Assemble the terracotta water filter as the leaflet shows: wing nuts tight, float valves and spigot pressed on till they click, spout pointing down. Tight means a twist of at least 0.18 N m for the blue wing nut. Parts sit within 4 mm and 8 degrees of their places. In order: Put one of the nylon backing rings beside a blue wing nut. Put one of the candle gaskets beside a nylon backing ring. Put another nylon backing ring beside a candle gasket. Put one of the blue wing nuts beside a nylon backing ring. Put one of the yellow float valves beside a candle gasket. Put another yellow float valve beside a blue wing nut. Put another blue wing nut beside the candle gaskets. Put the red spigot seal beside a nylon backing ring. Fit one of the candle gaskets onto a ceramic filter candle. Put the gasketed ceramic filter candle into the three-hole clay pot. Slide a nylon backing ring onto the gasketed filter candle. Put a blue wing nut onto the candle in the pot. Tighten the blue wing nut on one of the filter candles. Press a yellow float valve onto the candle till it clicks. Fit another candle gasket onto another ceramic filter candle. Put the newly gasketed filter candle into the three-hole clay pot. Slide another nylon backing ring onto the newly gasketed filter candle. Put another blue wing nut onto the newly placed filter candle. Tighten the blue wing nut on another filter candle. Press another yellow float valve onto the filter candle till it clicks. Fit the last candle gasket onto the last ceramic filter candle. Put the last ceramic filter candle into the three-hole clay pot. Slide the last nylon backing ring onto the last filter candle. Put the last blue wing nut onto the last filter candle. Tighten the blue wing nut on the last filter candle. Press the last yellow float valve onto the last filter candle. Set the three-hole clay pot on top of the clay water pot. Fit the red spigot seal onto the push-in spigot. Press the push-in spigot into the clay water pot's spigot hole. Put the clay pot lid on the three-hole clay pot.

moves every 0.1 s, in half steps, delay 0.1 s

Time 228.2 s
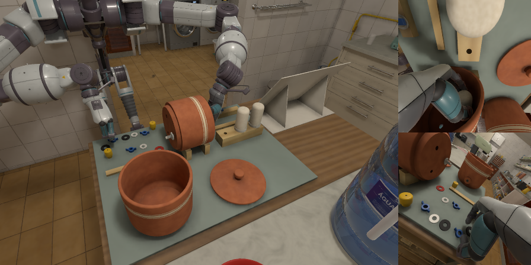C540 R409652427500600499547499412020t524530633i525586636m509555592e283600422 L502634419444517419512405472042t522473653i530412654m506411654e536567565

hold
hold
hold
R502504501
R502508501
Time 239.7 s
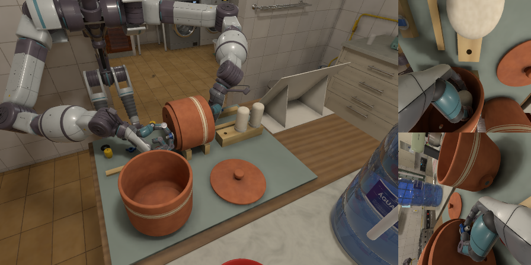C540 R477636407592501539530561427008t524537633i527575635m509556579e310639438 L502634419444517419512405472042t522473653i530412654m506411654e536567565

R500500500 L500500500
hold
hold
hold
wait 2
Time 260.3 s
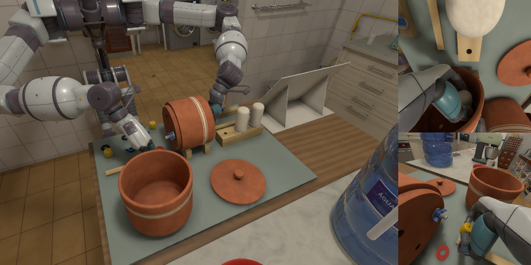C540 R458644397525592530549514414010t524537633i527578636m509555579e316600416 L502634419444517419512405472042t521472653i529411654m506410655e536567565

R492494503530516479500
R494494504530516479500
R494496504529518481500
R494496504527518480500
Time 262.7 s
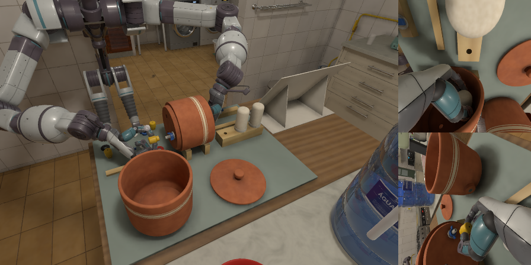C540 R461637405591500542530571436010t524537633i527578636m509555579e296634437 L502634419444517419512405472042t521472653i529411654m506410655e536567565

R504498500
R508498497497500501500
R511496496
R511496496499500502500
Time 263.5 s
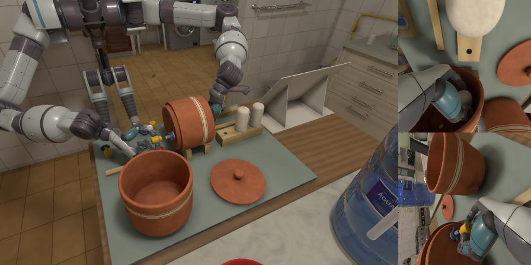C540 R464636404590502543529571435010t524537633i527578636m509555579e299633436 L502634419444517419512405472042t521472653i529411654m506410655e536567565

R510496498
R508498497499500502500
R507498499
R508498502
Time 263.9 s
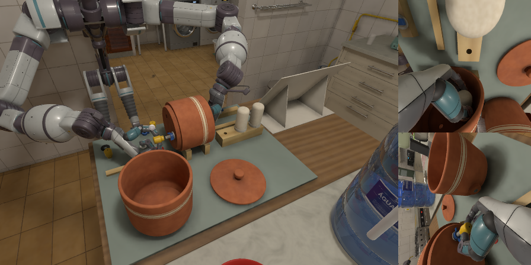C540 R466636403591503542528571435010t524537633i527578636m509555579e301633435 L502634419444517419512405472042t521472653i529411654m506410655e536567565

R507498503
R506498505
R506500505
R506500505
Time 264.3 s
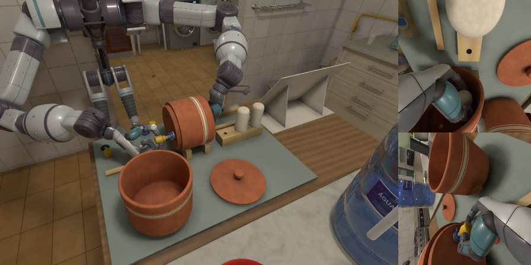C540 R468635404591503542528571435010t524537633i527578636m509555579e303633435 L502634419444517419512405472042t521472653i529411654m506410655e536567565

R505500503
R505500503
R507500503
R507498503
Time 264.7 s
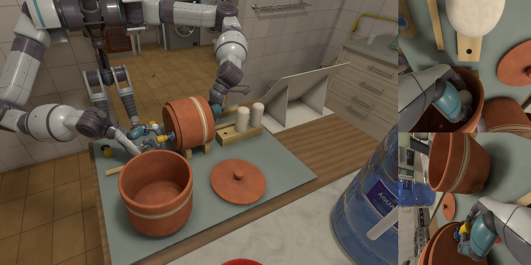C540 R469636404591503542528571435010t524537633i527578636m509555579e304634435 L502634419444517419512405472042t521472653i529411654m506410655e536567565

hold
R500500500
L500500500m501513496
hold
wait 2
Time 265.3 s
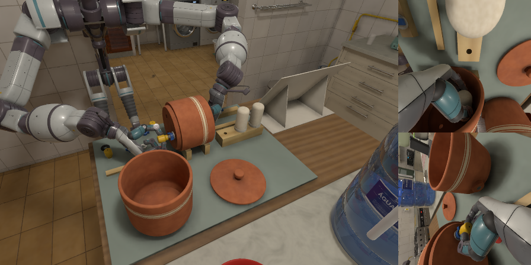C540 R470636405591503542528571435010t524537633i527578635m509555579e305634435 L502634419444517419512405472042t521472653i529411654m506410655e536568565

hold
R502498501 L498498499
R505498503 L496498498
R507498503 L495498497
R508500506 L493498497
R510500507 L491498496
R513500506 L489498495t501473493i500521494
R514498507
R515498510 L487498494t501472492m500513495
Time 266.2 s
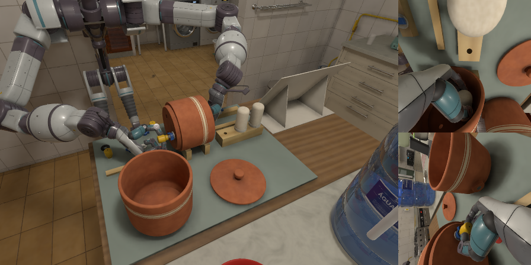C540 R470636405591503542527571435010t524536632i527578635m509555579e305634435 L502634419444517419512405472041t522472653i530411654m506410654e536567565

R515500510 L486500493t501471492i499522494
R517500510 L484498492t501470492
R517498510 Lm501513496
Lt502467490i499521495m500512497
hold
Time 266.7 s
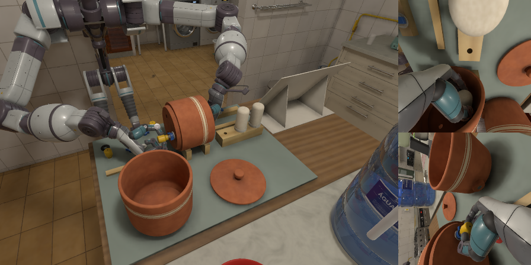C540 R471636405591503541527570435009t524537631i527577634m509555579e306634435 L501634419445517418512405472041t523473653i530411654m506411654e536568566

hold
R519498511 L483500490
R521498512
L480500491
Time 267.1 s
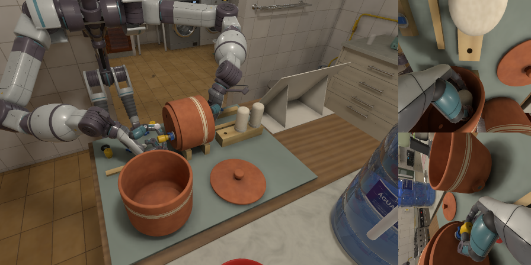C540 R471636405591503541527570434009t524537631i527577634m509555579e306634435 L501634419445517418512405472041t523472653i530411654m506410654e536567565

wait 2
R515498510 L485500490t501469491i499521495m500512497
R512500508 L486500491
R510500507 L488500492
R506498505 L491500496
R505498503 L493500497
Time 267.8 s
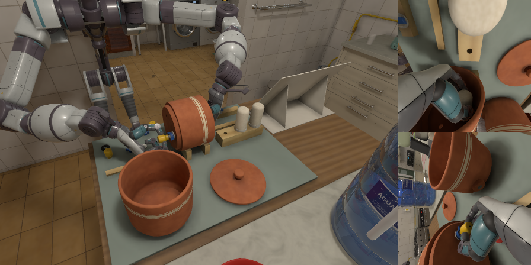C540 R471636405591503541527570435009t524537631i527577634m509555579e306635435 L501634419444517419512405472041t523472653i530411654m506410654e536567565

R504498502 L495500496
R499498502 L497500496
R498500499 L500500500499500502500t502470492i499520495m501511497
R496500498 L502500501
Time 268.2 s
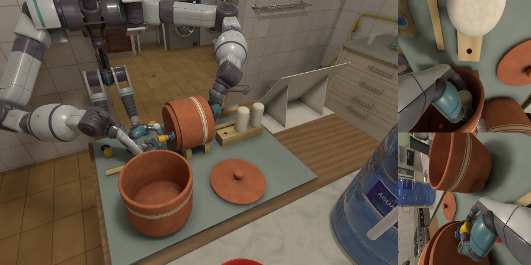C540 R470636405591503542528571435010t524537632i527578635m509555579e306634435 L502634419444517419512405472041t522472653i530411654m505410654e536568565

R493500497t501514495i502485493 L504500502t502471492i499519495
Rt501511496i502487494m500501499
Rt501513495i502485493 Lt502472492m500511497
Rt502515494i503484492 Lt503473493i500518496
Rt502516493i503483491
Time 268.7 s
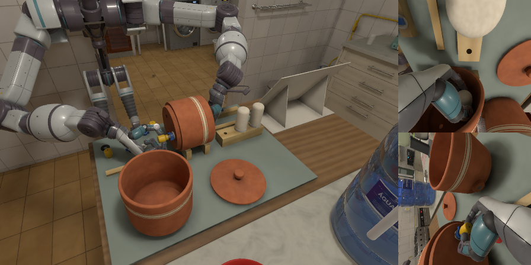C540 R470635405591503542528570435010t524536633i526578636m509556578e305634435 L502634419444516419512405472042t522472653i530411654m505410654e536568565

hold
Le501482498
L502498501e501466494
Le500460491
Le499462488
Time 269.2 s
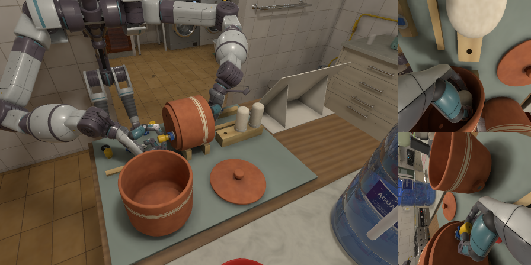C540 R470635405591503542528570435010t524536633i526578636m509556578e305635435 L502634419444516419513405472042t522472653i530411654m505410654e536565565

Le498460486
Le497458488
Le497462488
Le496462485
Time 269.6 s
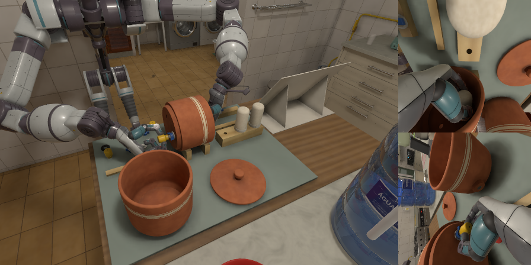C540 R470635405591503542528570435010t524536633i526578636m509556578e305634435 L502634419444516419513405472042t522472653i530411654m505410654e536557562

Le495462482
Le494462484
L504498502e494466484
hold
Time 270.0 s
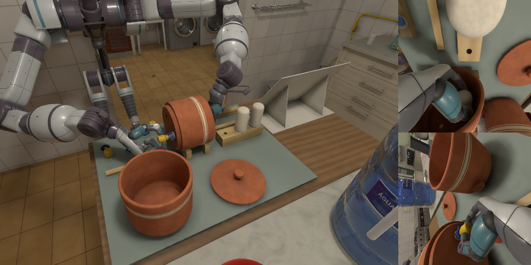C540 R470635405591503542528570435010t524536633i526578636m509556578e305634435 L502634419444516419512405472042t522472653i530411654m505410654e535549559

hold
hold
R497500501t501508497i502491496 L500498500t502486497i500509498m500505498
R499500502t501500500i500499500 L496498498t501500500i500501500m500501500e501506503
R502500501t500499500i500501500 L496498498500500500500t500501500i500499500m500499500e501506503
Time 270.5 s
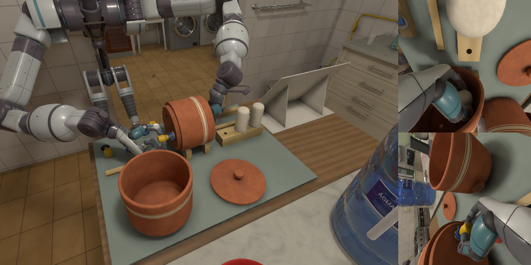C540 R470635405591503542528570435010t524536633i526578636m509556578e305634435 L502634419444517419512405472042t522472653i530411655m505410654e535547558

Rt500499500 Le501508498
Rt500499500i500501500 Lt499500500i500499500m500499500
R497500501t500498500 L500502500t500501500
R484498492t500495500i499505500m500500501 L516500508t500503500i500498500m500497500e503512512
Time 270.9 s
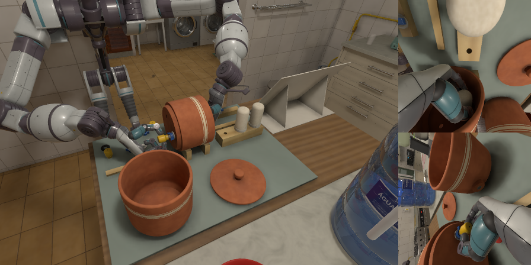C540 R470636405591503542528571435013t524535633i526580636m509556578e305634435 L501634419444517419512405472046t522474653i530408655m505408655e535548558

R465500486t500497500m500499504 L535500519t500503500i500498500e506522529
R446500483496498505500t500496500i499506499m500499506 L551496533508498497500i500498500m500497500e507524541
R437502488490496511500t500495500i499506499m500500507 L555492544516498494500i499500500m501500500e506522543
R445500500484492519500t500492501i499508499m500500507 L547484545524498491500m500502500e502498532
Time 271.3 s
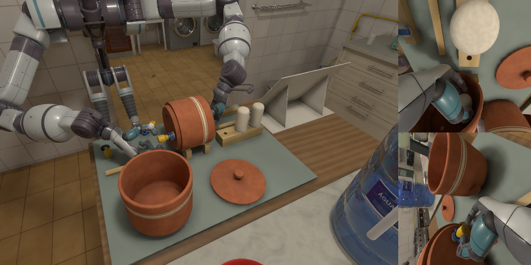C540 R464636403591505542527570434019t524531633i525585636m509555581e300633435 L508634422444519419512405470051t522477653i530406655m505405655e536551563

R457502515479490526500t500494500m500500507 L535478543532496489500t499503500i500499500m501500500e498472513
R466502526475490530500t500498500i500503500m500499506 L528472533538494485500t499506500i500495500m500496500
R467506528474490532500m500499504 L530470525541494484500t499507500i500494500m500494500e493460477
R469502527475488530500m500499503 L533468518540496486500t500505500i500495500e492468465
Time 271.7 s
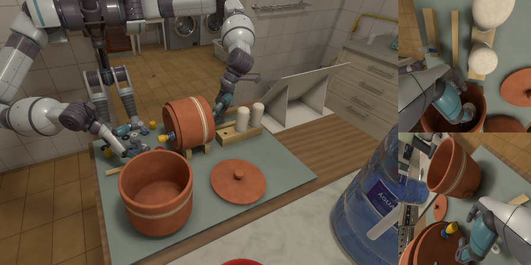C540 R454637405586525545520564426030t524524633i524592635m509555590e292625432 L516631431449539423506413452054t522479653i530405655m506405655e536547567

R469504527477488531500 L536468513540496486500e490468455
R471502528477488531500 L538466509540496486500e485458442
R471502528476488533500e500458478 L538462505540496486500
R468506529476488533500e503460479 L537464502540496486500
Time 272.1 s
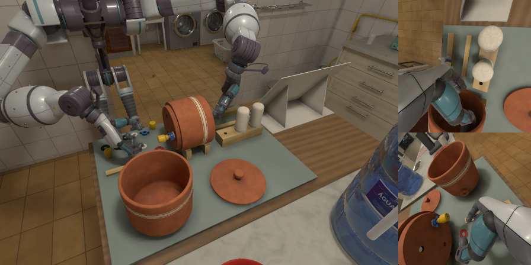C540 R447639411575550544513554417028t524524633i525592635m509554593e290618428 L524625435456563435501428430064t521484653i530400655m506400655e534540559

R470500530475488530500e507460481 L538462498540496486500
R469506532475488530500e511468481 L538468500541496484500
R472504531475490530500e516470481 L538466498541496484500
R472506531476490533500e520470481 L539464496540496486500
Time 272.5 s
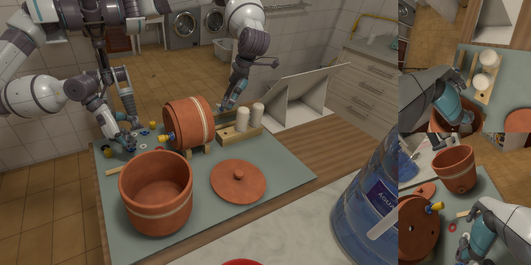C540 R440641417558572538510540409028t524524633i525592635m509554593e291611424 L532619437465582454497450413064t521484653i530400655m506400655e529532545

R474504532477488531500 L539464496540496486500
R474504532477488531500 L539466496541496484500
R471508533476490533500 L539470496541496484500
R471506533474490532500 L536474495537496487500
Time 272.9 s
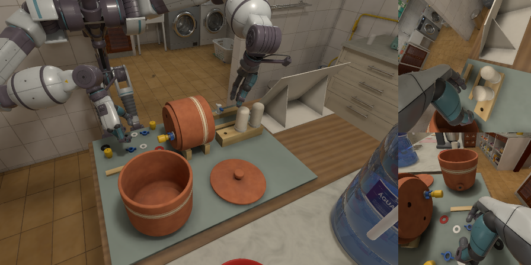C540 R433642422539588528510526404028t524524633i525592635m509554593e295606421 L541612438474594478497476403064t521484653i530400655m506400655e521527527

R473508534477488531500e537474482 L533486496533496487500
R475508535477488531500 L521508497522498491500
R475508535477490531500 L510528498512500494500
R477514531477490529500 L504526500
